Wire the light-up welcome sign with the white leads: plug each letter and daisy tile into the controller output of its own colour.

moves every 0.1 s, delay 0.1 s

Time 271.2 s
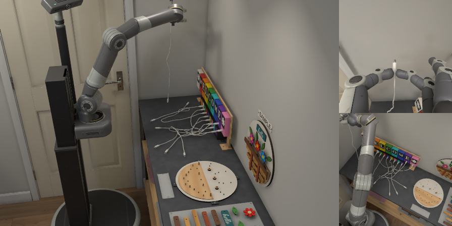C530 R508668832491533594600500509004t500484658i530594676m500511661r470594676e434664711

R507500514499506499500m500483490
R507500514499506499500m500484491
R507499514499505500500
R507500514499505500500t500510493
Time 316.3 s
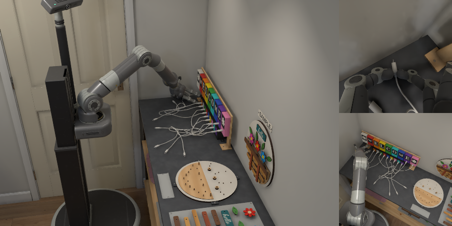C530 R530825850533580550590490457005t500484658i530625657m500512660r470625656e465704754

Rt500512492i500494505m500480485r500493506
R500500500t500517488i500491508m500472478r500493506
R499497500i500492507r500492506
R498494500t500520487i500492506m500471479r500492506
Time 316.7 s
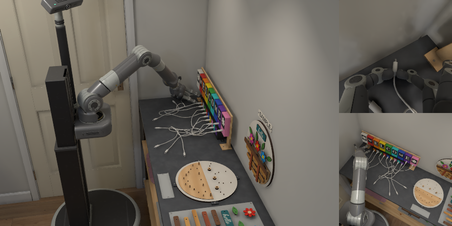C530 R530824850534580550590489457004t500484658i530618662m500511660r470621660e464704754

R497492500t500520486i500492506m500471479r500492506
R497491500t500519486i500494504m500473481r500492505
R498490500t500516489i500496502m500478486r500492505
R498491500t500513491i500496502m500483490r500492505
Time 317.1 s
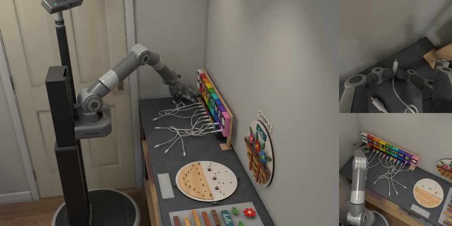C530 R528820850534580550590489457004t500483659i530605672m500510659r470609668e463701753

R498492500t500511493i500500499m500486493r500492505
R498492499i500504497r500492505e502496493
R499494499i500507496r500491504e503498494
Rr500492504e501499498
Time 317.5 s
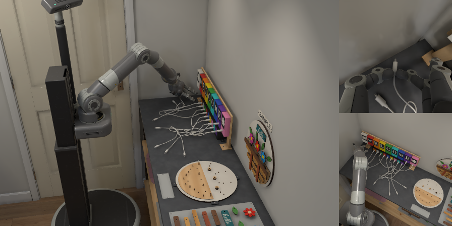C530 R528818850534580550590489457004t500484659i530600675m500511661r470601673e463699751

hold
hold
R497492491500510501500
R496483482499520501500e456472525
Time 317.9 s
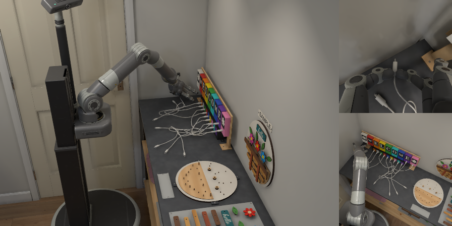C530 R528817849534580550589490455004t500484659i530606671m500511661r470594676e463699751

R496476479498525500500t500511493i500501499m500484490e449472526
R501475475498528501500t500513491m500481487e451478524
R507475472498529501500t500515490m500478485e456483521
R510475472498529501500t500517489m500475483
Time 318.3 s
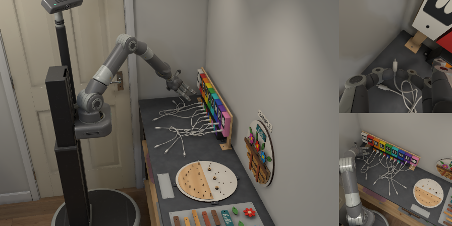C530 R527807838549581532565491425004t500484659i530604673m500511661r470594677e444688761

R515476474498528501500t500518487m500473480
R520478477498526501500t500520485m500470477
R522481483499522501500
R524486490499517501500
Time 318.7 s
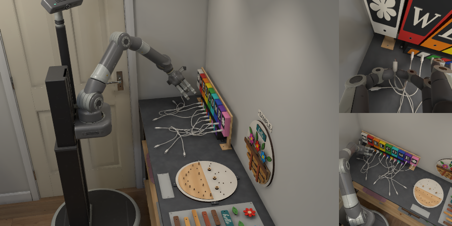C530 R536796826556583508528490404004t500484659i530603674m500511661r470594677e434686766

R526492495499511501500
R526498499499507500500
R518500500t500518487m500472480
R507500501t500515489i500503498m500477484r500496501
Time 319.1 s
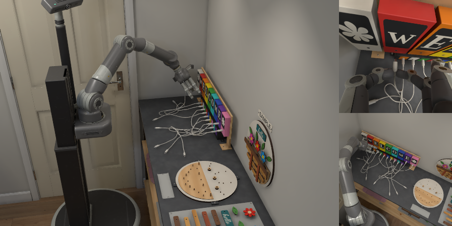C530 R546795825555583500516490402004t500484659i530603674m500511661r470594677e439691769

Rt500512492i500502499m500482489r500494502
Rt500510493i500503498m500485491r500497501
R501500499i500507495r500502499
Ri500507495r500516493
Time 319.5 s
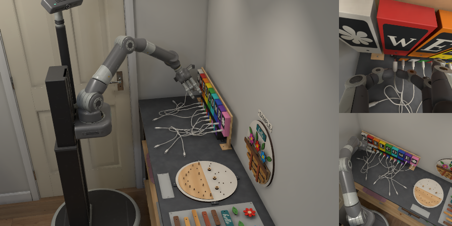C530 R546795825556583500516489402004t500484659i530603674m500511661r470590678e440692769

Rr500518491
Ri500507495r500518490
Ri500507495r500517488
Rr500517488
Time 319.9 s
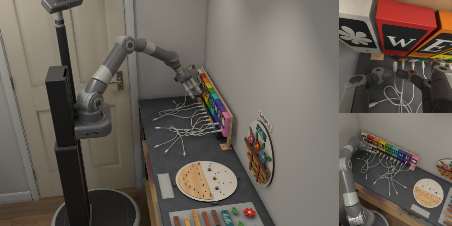C530 R547795825556583500516489402004t500484659i530604673m500511661r470609668e440692769

Ri500507495r500513490
Rr500508493
Ri500507495
R499500500
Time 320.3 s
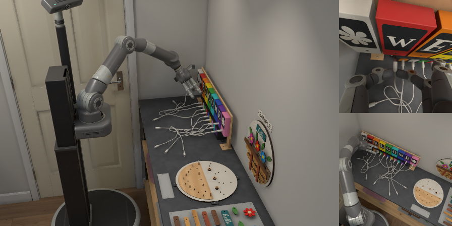C530 R547795825556583500516489402004t500484659i530605672m500511661r470622659e440692769

hold
hold
R501499500
R507499501
R512499502
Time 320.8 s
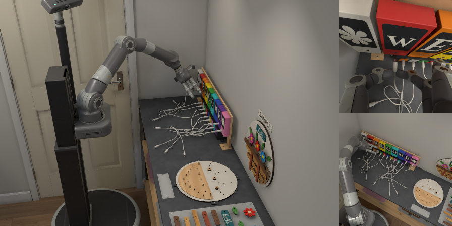C530 R547794825556583500516489402004t500484659i530605672m500511661r470622660e440692769

R511500501
R507500501
R504499501i500507495r500506494
R505500500i500507495
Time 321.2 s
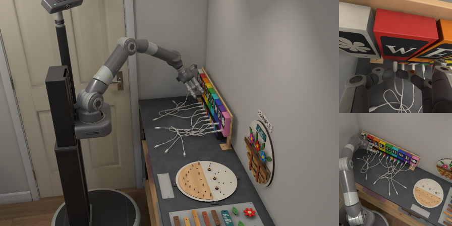C530 R550794826555583500516489402004t500484659i530606671m500511661r470622660e443695769

R506499499i500507495
R506499498i500507495
hold
Ri500507495
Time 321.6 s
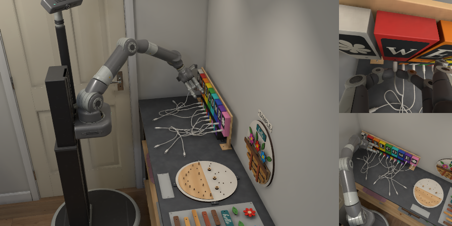C530 R551794826556583500515490402004t500484659i530609670m500511661r470623659e443696770

R505499498
hold
hold
R500500498
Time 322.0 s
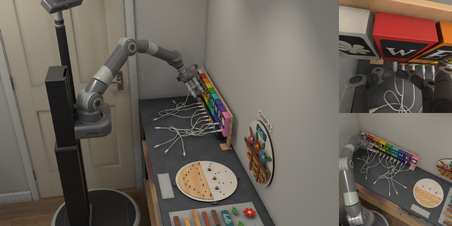C530 R551794826556583500515490402004t500484658i530613666m500511661r470623659e443696769

R496500498
R496500499i500507495
R497500501
R498500501i500507494
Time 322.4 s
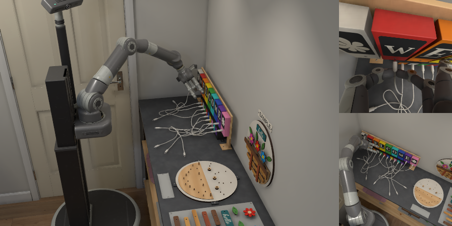C530 R550794825556583500516490402004t500484658i530617664m500511661r470623659e442694769

Ri500509492
hold
Ri500504496
hold
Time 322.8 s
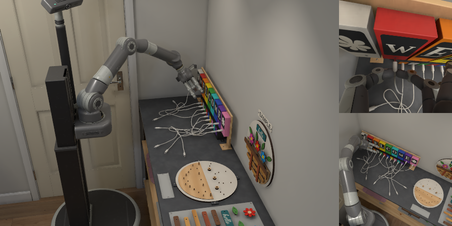C530 R550794826556583500516489402004t500484658i530625657m500511661r470623659e442694769

hold
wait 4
R501500499
hold
hold
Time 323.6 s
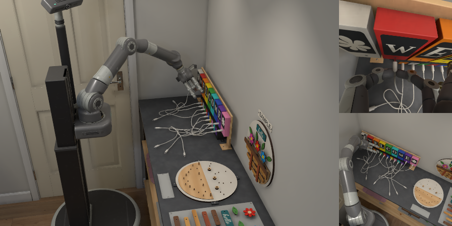C530 R550794825556583500516489402004t500484658i530626655m500511661r470623659e442694769

hold
R502499500
R504500501
R504500501
R504499500
